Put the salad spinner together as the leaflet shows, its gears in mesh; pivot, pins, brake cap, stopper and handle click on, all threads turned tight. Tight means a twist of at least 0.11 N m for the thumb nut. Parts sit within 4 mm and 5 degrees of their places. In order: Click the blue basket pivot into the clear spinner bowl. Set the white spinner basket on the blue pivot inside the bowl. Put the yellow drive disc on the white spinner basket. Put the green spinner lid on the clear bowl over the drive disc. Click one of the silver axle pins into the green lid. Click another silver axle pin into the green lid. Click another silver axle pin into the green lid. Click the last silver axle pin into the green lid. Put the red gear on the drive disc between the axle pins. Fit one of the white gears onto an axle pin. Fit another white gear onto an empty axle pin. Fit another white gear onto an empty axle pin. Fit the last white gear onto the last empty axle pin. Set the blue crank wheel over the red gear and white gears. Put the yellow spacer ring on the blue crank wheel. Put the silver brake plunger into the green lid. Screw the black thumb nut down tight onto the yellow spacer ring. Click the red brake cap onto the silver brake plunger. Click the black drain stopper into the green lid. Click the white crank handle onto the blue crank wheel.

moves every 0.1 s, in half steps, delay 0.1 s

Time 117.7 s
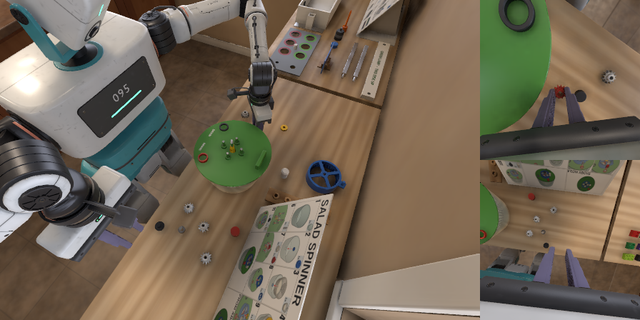C559 R443625280500600500454500411025e385583240 L514678384500600500479500598022e507600458

L496402494500498500500e499462493
L493398490500496500500
L493398486502496501500
L491400481502494501500
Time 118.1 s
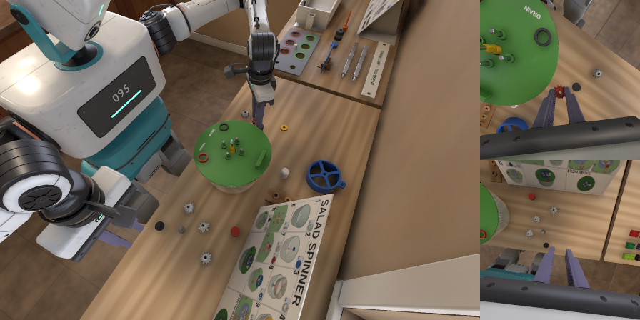C559 R443625280500600500454500411025e385583240 L513653382501600500477501597022e506591457

L487404475502494501500
L482412468499494502500e508456462
L476424461499494502500e508454458
L475438453500494500500e509458451
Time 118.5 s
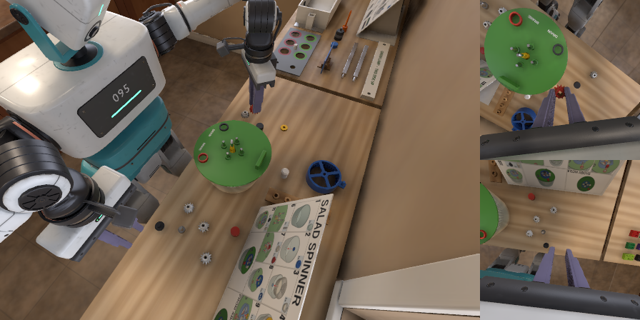C559 R443625280500600500454500411025e385583240 L510635376500600500473500596022e508584451

L469458447500494500500e510464445
L462472439500494500500e508468438
L455482431500494500500e507470431
L452490427e505472427
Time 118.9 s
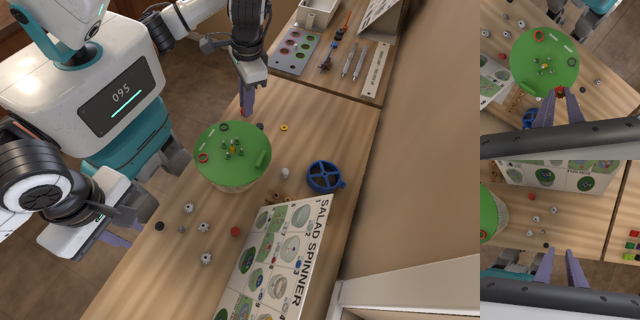C559 R443625280500600500454500411025e385583240 L502626364500600500468500595022e510575438

L456502438497496501500e502480437
L464514453e501492454
L479522473
L492522490
